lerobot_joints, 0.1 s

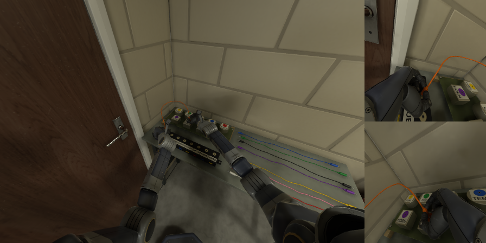R joints 20 47 -51 54 20 -20 85, 757 -101 84, 51 71 -49, 82 -57 4, 1, tips 18 34 106, 18 57 108, 7 44 65, -10 42 58, -21 41 52. L joints -33 32 15 65 -51 -47 121, 693 54 58, 75 -38 -54, -42 -90 6, 1, tips 18 -34 106, 19 -57 108, 6 -44 67, -10 -42 60, -21 -40 55. Torso joints 606. Base. Camera 118 -8 625, 75 -6 -66, -8 -100 0
{"right_j1.pos": 20.1, "right_j2.pos": 46.5, "right_j3.pos": -50.8, "right_j4.pos": 54.4, "right_j5.pos": 20.3, "right_j6.pos": -20.4, "right_j7.pos": 84.7, "right_grip.pos": 1, "right_thumb_x.pos": 17.7, "right_thumb_y.pos": 34.4, "right_thumb_z.pos": 105.9, "right_index_x.pos": 18.5, "right_index_y.pos": 57.0, "right_index_z.pos": 107.7, "right_middle_x.pos": 6.7, "right_middle_y.pos": 44.2, "right_middle_z.pos": 64.5, "right_ring_x.pos": -9.7, "right_ring_y.pos": 41.6, "right_ring_z.pos": 57.5, "right_little_x.pos": -21.5, "right_little_y.pos": 40.7, "right_little_z.pos": 52.3, "left_j1.pos": -32.6, "left_j2.pos": 32.4, "left_j3.pos": 15.0, "left_j4.pos": 64.8, "left_j5.pos": -50.9, "left_j6.pos": -47.4, "left_j7.pos": 121.3, "left_grip.pos": 1, "left_thumb_x.pos": 17.9, "left_thumb_y.pos": -33.9, "left_thumb_z.pos": 106.3, "left_index_x.pos": 19.2, "left_index_y.pos": -56.9, "left_index_z.pos": 107.9, "left_middle_x.pos": 6.5, "left_middle_y.pos": -43.5, "left_middle_z.pos": 67.0, "left_ring_x.pos": -9.6, "left_ring_y.pos": -41.7, "left_ring_z.pos": 60.2, "left_little_x.pos": -21.1, "left_little_y.pos": -40.1, "left_little_z.pos": 54.6, "t1.pos": 605.6, "forward.pos": 0.0, "left.pos": 0.0, "turn_left.pos": 0.0}

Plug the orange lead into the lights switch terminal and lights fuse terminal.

{"right_j1.pos": 20.1, "right_j2.pos": 46.5, "right_j3.pos": -50.8, "right_j4.pos": 54.3, "right_j5.pos": 20.2, "right_j6.pos": -20.3, "right_j7.pos": 84.8, "right_grip.pos": 0, "right_thumb_x.pos": 17.7, "right_thumb_y.pos": 37.6, "right_thumb_z.pos": 104.5, "right_index_x.pos": 19.1, "right_index_y.pos": 53.6, "right_index_z.pos": 106.2, "right_middle_x.pos": 6.6, "right_middle_y.pos": 44.4, "right_middle_z.pos": 65.2, "right_ring_x.pos": -9.8, "right_ring_y.pos": 41.4, "right_ring_z.pos": 57.6, "right_little_x.pos": -21.2, "right_little_y.pos": 40.8, "right_little_z.pos": 52.3, "left_j1.pos": -32.6, "left_j2.pos": 32.5, "left_j3.pos": 15.0, "left_j4.pos": 64.8, "left_j5.pos": -50.9, "left_j6.pos": -47.4, "left_j7.pos": 121.3, "left_grip.pos": 0, "left_thumb_x.pos": 17.7, "left_thumb_y.pos": -36.1, "left_thumb_z.pos": 104.6, "left_index_x.pos": 19.5, "left_index_y.pos": -54.1, "left_index_z.pos": 106.5, "left_middle_x.pos": 6.5, "left_middle_y.pos": -44.0, "left_middle_z.pos": 66.6, "left_ring_x.pos": -9.7, "left_ring_y.pos": -41.8, "left_ring_z.pos": 60.2, "left_little_x.pos": -21.2, "left_little_y.pos": -40.6, "left_little_z.pos": 54.1, "t1.pos": 605.5, "forward.pos": 0.0, "left.pos": 0.0, "turn_left.pos": 0.0}
